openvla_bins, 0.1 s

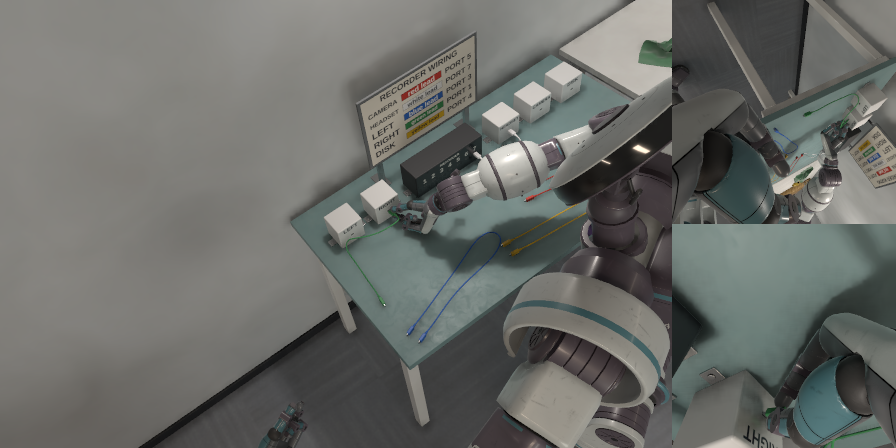R 190 -32 1901, -82 -12 56, 27 78 56, 0, tips 24 44 154, 25 69 155, 9 56 78. L -95 431 1411, 43 -90 5, -37 -22 -90, 11, tips 21 -36 153, 23 -80 155, 9 -54 93. Base. Camera 1560, -19 -59 -79

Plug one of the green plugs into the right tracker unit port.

128 128 129 128 128 128 0 128 130 127 128 126 127 128 128 128 128 128 128 128 128 128 23 128 128 128 128 128 128 128 128 128 128 128 128
